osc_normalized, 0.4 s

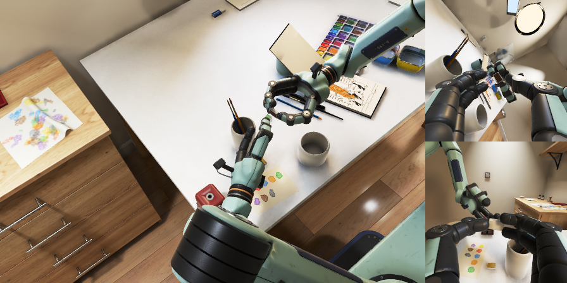R 582 47 206, 1 100 -2, 100 -2 -2, 21, tips 0 -24 159, 15 16 159, -15 22 161. L 561 115 208, 58 -82 0, -33 -24 91, 36, tips 0 30 176, 15 -28 178, -15 -28 178. Camera 165 466 975, 49 -26 -83, -60 -80 -10

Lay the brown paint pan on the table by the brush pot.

[-0.008, -0.001, 0.004, 0.023, -0.026, 0.020, 0.92, 0.000, 0.000, 0.000, 0.000, 0.000, 0.000, 0.000, 0.000, 0.000, 0.024, -0.101, -0.009, -0.012, 0.017, -0.015, 0.53, 0.000, 0.000, 0.000, 0.000, 0.000, 0.000, 0.000, 0.000, 0.000]
